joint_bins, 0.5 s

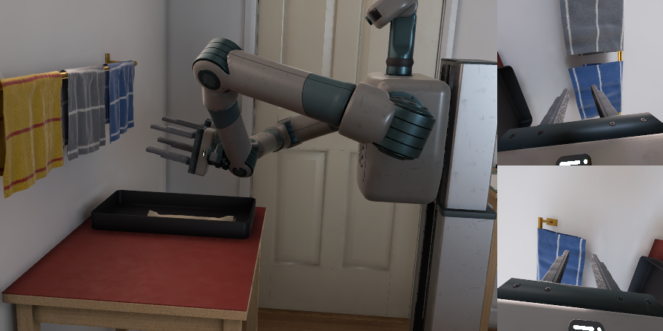R joints 58 51 -79 127 -37 -74 3, 700 -233 249, 98 1 21, 21 0 -98, 55. L joints 109 -11 -137 109 13 -110 53, 691 -81 251, 98 -3 19, -19 1 98, 55. Torso joints 625. Base. Camera 275 1408 539, 10 -97 -23, -99 -11 3

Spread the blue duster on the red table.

126 126 128 123 118 128 132 110 121 131 128 121 113 125 122 110 128 128 128 128
